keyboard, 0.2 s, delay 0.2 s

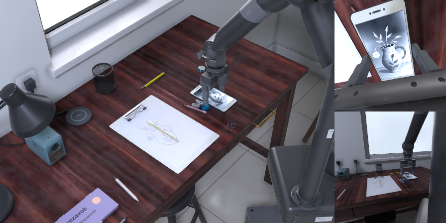R 131 1139 1260, 0 100 0, 67 1 74, 85. Camera 1207, -3 69 72, 100 4 0

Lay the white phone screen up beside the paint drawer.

> d31 f3 w35 x10
